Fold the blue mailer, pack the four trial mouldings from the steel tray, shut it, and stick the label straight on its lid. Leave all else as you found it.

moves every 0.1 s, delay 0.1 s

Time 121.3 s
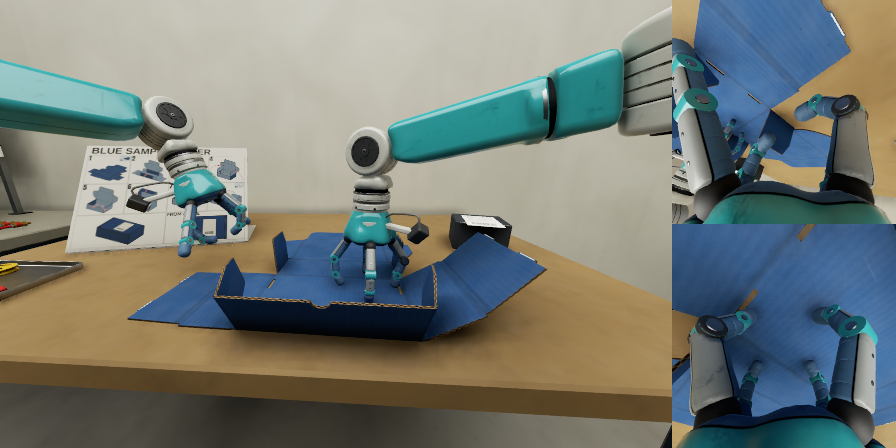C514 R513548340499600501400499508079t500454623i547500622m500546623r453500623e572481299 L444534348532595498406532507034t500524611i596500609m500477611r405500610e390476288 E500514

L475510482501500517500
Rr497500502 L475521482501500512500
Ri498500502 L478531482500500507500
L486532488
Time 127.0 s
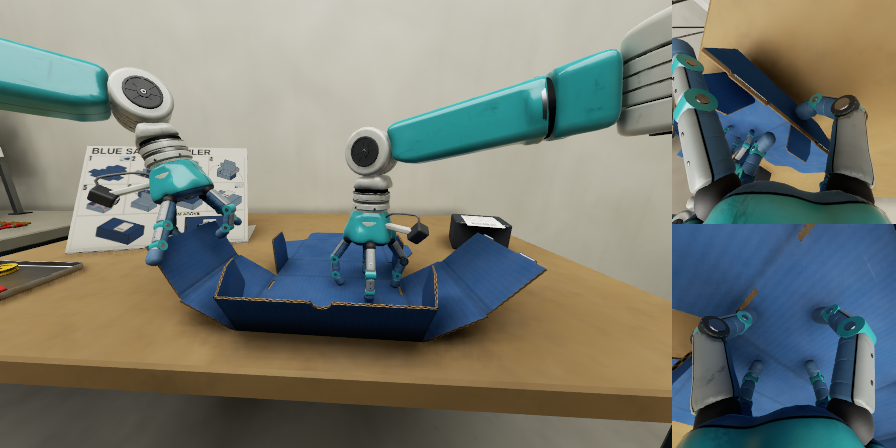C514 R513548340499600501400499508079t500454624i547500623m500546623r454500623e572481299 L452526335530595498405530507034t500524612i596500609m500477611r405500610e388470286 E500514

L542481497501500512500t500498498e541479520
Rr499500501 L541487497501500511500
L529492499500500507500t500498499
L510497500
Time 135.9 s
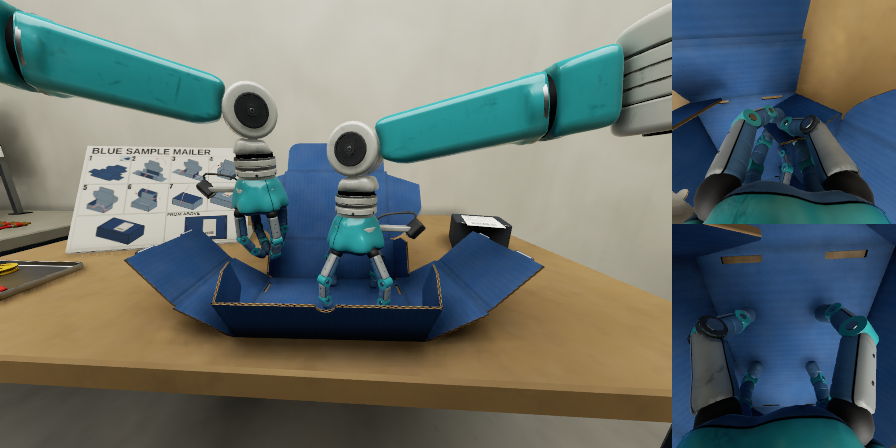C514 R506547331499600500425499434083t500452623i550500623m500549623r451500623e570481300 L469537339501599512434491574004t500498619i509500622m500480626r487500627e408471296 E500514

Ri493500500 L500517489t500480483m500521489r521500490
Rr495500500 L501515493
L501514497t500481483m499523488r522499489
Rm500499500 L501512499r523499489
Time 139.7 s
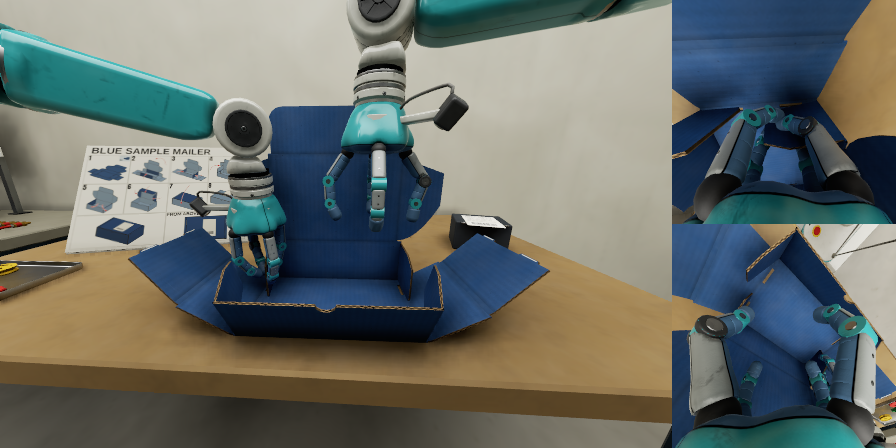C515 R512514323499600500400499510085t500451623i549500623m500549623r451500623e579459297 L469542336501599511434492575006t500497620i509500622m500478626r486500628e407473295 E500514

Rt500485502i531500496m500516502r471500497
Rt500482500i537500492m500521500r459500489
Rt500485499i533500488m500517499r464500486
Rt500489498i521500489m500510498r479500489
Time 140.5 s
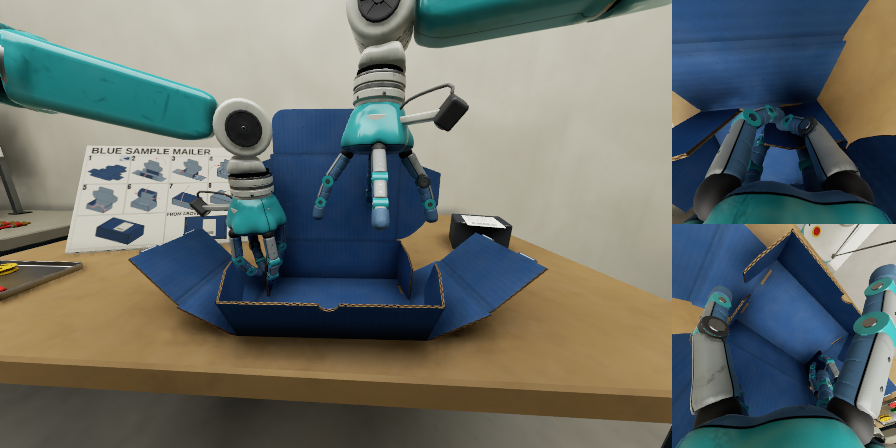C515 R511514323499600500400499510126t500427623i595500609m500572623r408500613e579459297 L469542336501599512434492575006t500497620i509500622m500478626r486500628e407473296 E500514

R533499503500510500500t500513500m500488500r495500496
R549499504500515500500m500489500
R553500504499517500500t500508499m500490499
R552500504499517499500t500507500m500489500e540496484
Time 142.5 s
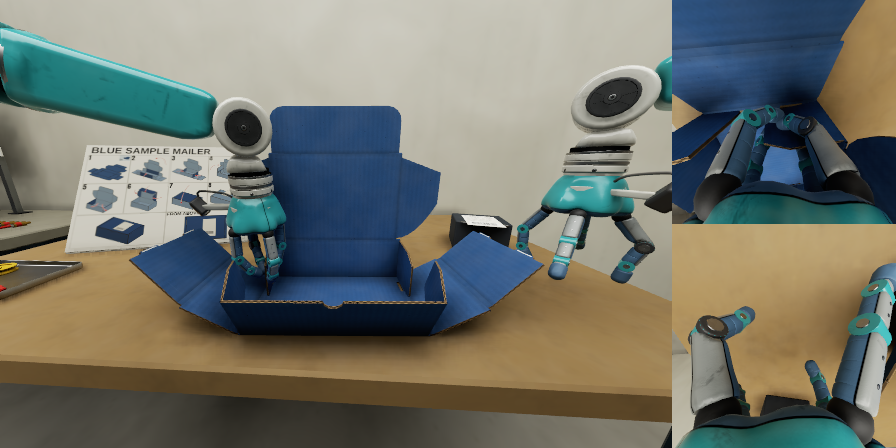C515 R585533328500600500438500579082t500452623i595500609m500547623r408500612e628466271 L469542336501599512434492575006t500497620i509500622m500478626r486500628e407473296 E500514

R491502505
R475508512500497500500e482503520
R469502514e478501523
R476484508500498499500
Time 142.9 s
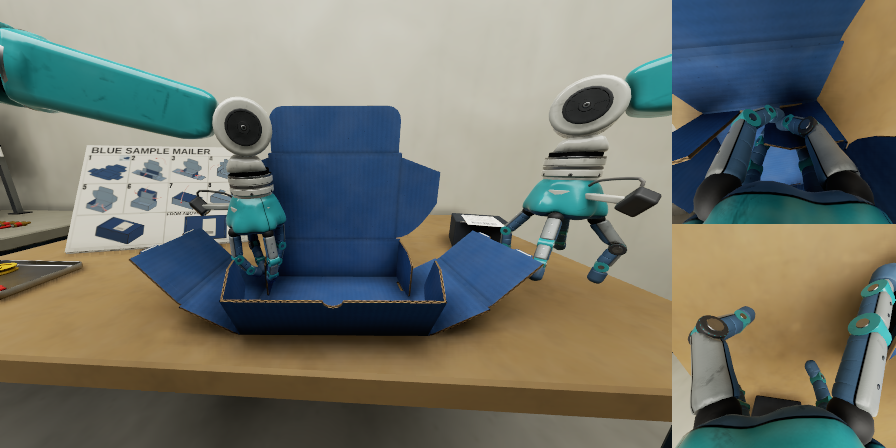C515 R577535332500600500436500577082t500452623i595500610m500547623r408500612e622467277 L469542336501599511434492575006t500497620i509500622m500478626r486500628e407473295 E500514

R480471502
R473472500
R464477501
R459482501
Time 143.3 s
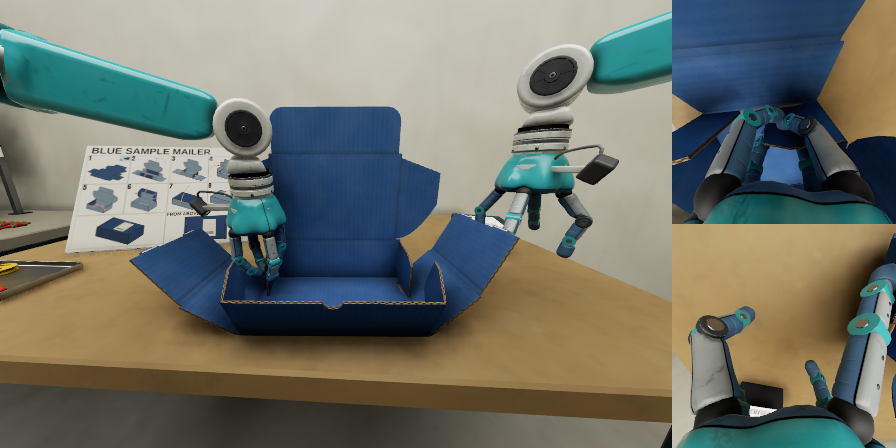C515 R563523332500600500436500577082t500452623i595500610m500547623r408500612e616463282 L469542336501599512434492575006t500497620i509500622m500478626r486500628e407473295 E500514

R456487500500500503500
R453493500500500508500
R451498499501499510500e481502512
R451503497504497509500
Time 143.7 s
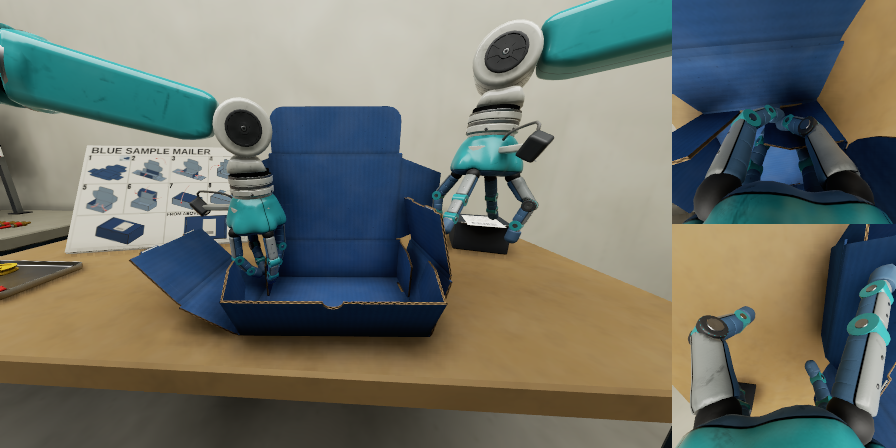C515 R542521332490599501435493576082t500452623i594500610m500547623r408500612e607463288 L469542336501599512434492575006t500497620i509500622m500478626r486500628e407473295 E500514

R459504492507496505500i503500497
R475505487509497500500
R486505483510497496500
R489506482510497495500i504500496
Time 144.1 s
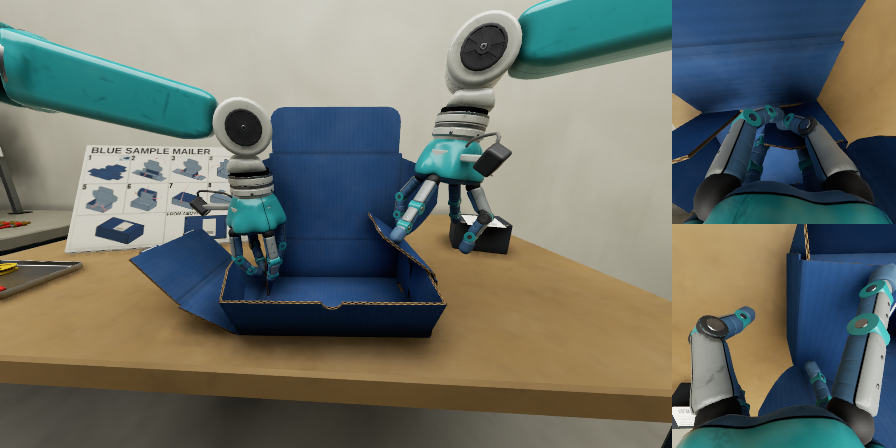C515 R532524326490599513431484570082t500452623i595500609m500547623r408500612e603463290 L469542336501599512434492575006t500497620i509500622m500478626r486500628e407473295 E500514

R491506483510498494500
R494504484509499494500i503500496m500501500
R496505482508499493500i502500498
R497505481508498493500
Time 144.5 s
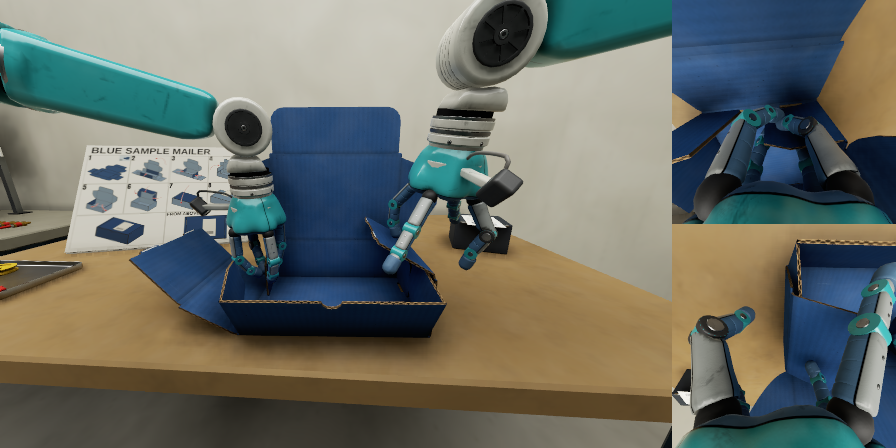C515 R530525320497597526429480567083t500452623i596500609m500548623r408500612e601460291 L469542336501599512434492575006t500497620i509500622m500478626r486500628e407473295 E500514

R498505483509499492500
R497506487511500491500i502500498
R497506501510499491500e481497507
R498505522m500497501e486500505
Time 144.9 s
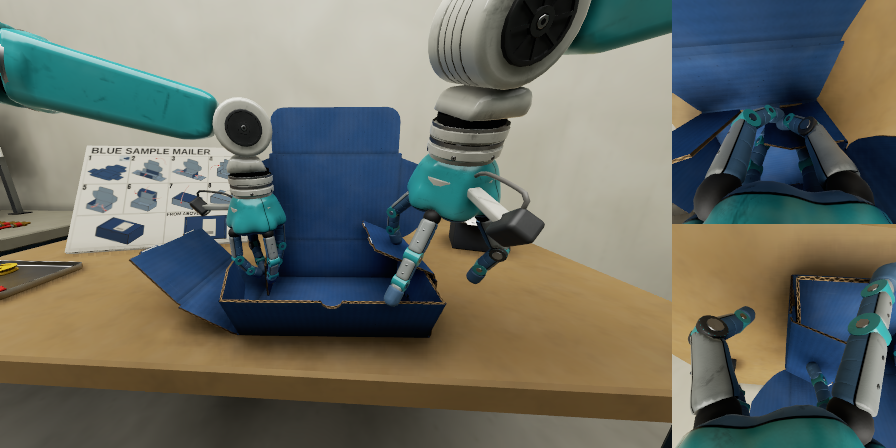C514 R529526318508590543426476563080t500452623i596500609m500546622r408500612e595458293 L469542336501599512434492575006t500497620i509500622m500478626r486500628e407473296 E500514

R497505530499498497500e491503504
R493508521497499499500i501500499
R489512507494498502500i501500499m500507502
R487520502489497506500i501500499m500513503
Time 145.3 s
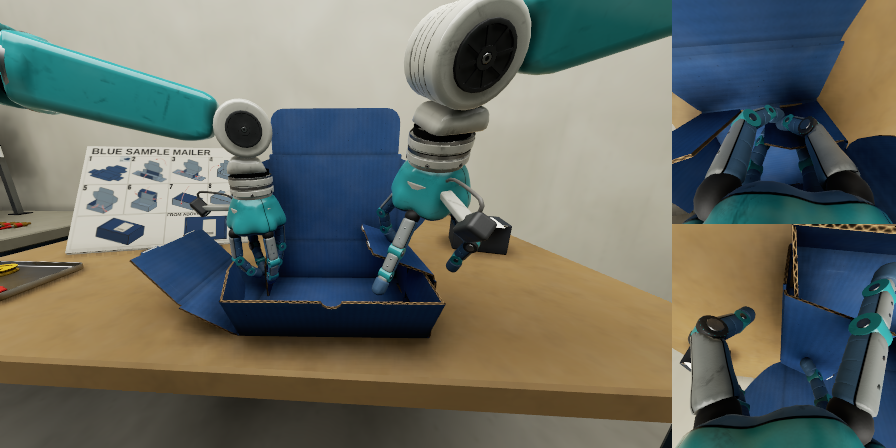C514 R526527325504592540426476563068t500452623i596500608m500533619r408500612e593459294 L469542336501599512434492575006t500498620i509500622m500479626r486500628e407474296 E500514

R486526499485496508500m500518504
R486531495483495507500i501500499m500524506
R499500502500500500500t500505500i501500499m500524508r498500498 L499500502500500500500
R503498502i501500499m500529511
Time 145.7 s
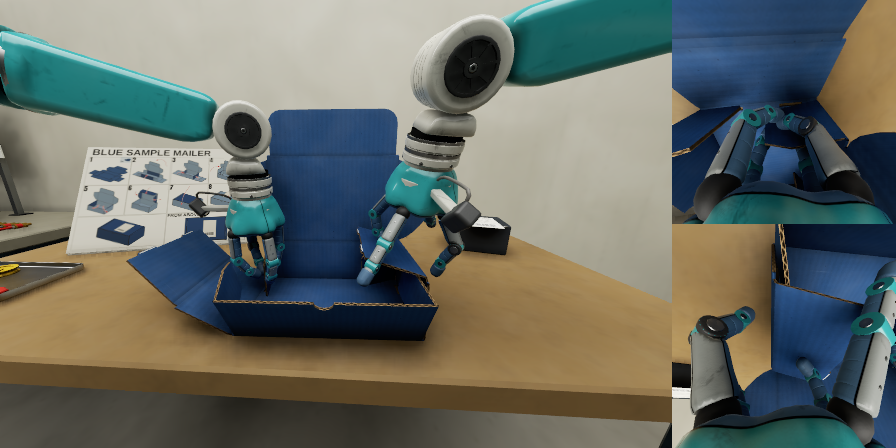C514 R524527325494594534427473563067t500453623i597500607m500533619r408500612e596462293 L468542336500599512433491574006t500498620i509500622m500479626r486500628e406473296 E500514

Ri499500501m500527506
Ri501500499r498500498 L501501499499501500500
Rm500506500
Rm500499500
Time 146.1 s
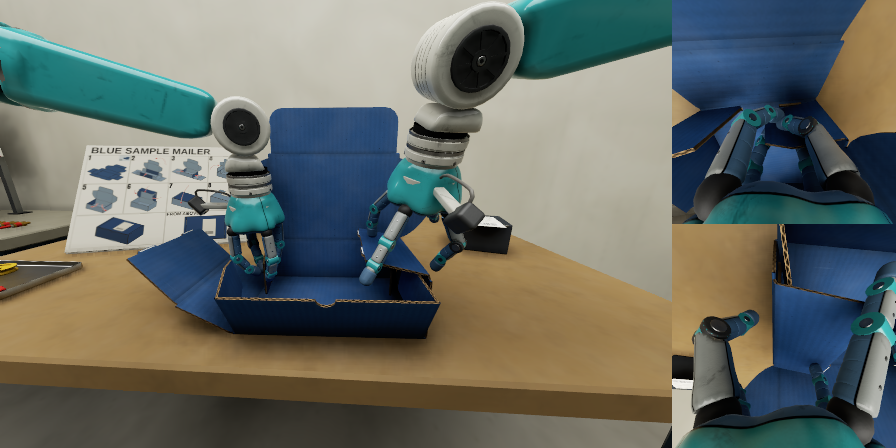C515 R524527326497593536427473563088t500457623i598500607m500558625r410500614e595462293 L468542336501599512434492574005t500497620i509500622m500479626r486500628e406473295 E500514

Rm500495500
Rm500492499
Rm500490499
Rm500487499
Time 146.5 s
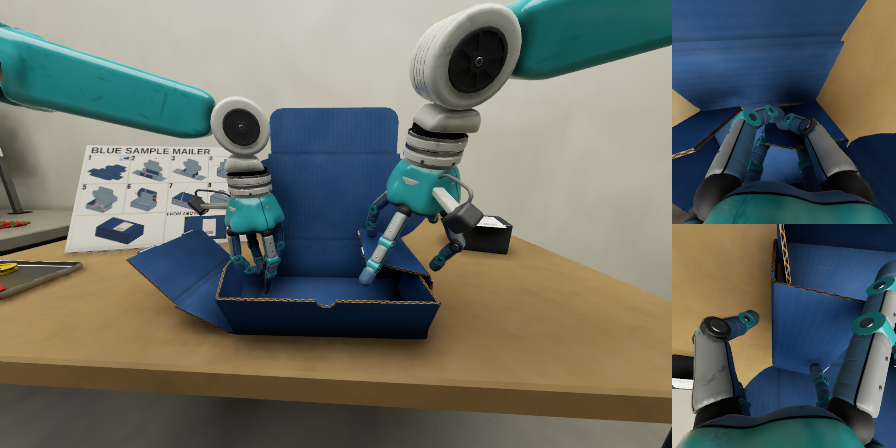C515 R524527326497593536427473563084t500457623i598500607m500554624r410500614e595462293 L468542336501599512434492574005t500498620i509500622m500479626r486500628e406473295 E500514

Rm500487499
Rm500486499
Rm500487499
Rm500488499
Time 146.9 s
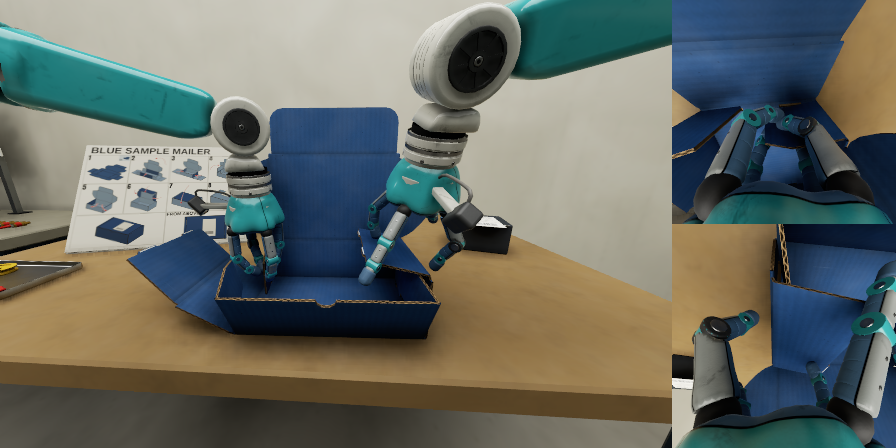C515 R524527326497593536427473562077t500457623i598500607m500547623r410500614e595462293 L468542336501599512434492574005t500497620i509500622m500479626r486500628e406473295 E500514

Rm500489499
Ri500500499
Rm500492499
hold
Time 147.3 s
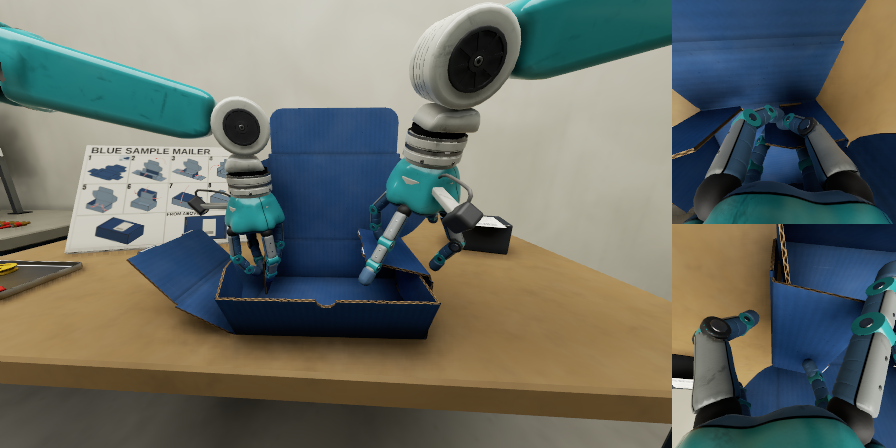C515 R524527326497593536427473562071t500457623i597500607m500541622r410500614e595461293 L468542336501599512434491574005t500498620i509500622m500479626r486500628e406473295 E500514

Ri499500500m500495500
Ri498500501
Rm500498501
R502501500i499500499
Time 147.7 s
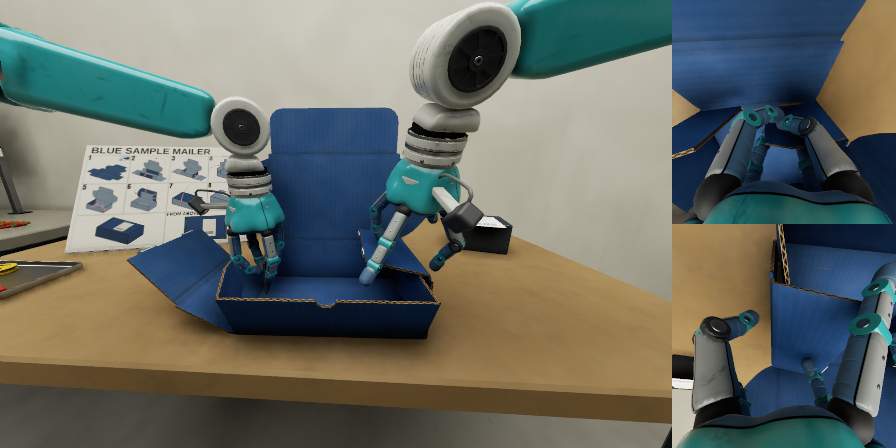C515 R524527326497593536427473562069t500457623i596500609m500540622r410500614e595461293 L468542336501599512434492574005t500497620i509500622m500479626r486500628e406473295 E500514

R504500489500501496500i500500499m500499501 L501503499
R506498475500502492500i500500499m500500501 L501505499
R507498470501503492500i503500497 L501507499
R507500473503504493500i503500497m500500501 L501508499
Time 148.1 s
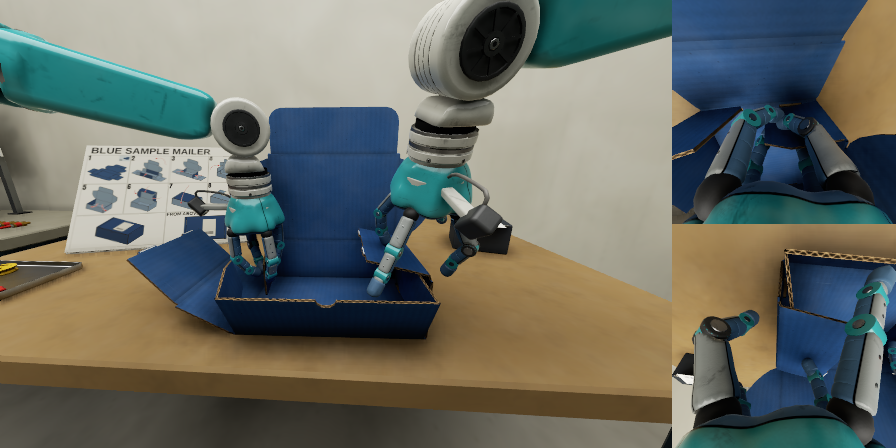C515 R526526318504593537426478564071t500457623i593500611m500541623r410500614e594459293 L468542336501599513434491574005t500497620i509500622m500479626r486500628e406474295 E500514

R506504481508503493500 L501508500
R503506490512502494500
R501506497510501496500m500499500
R501505502505500498500
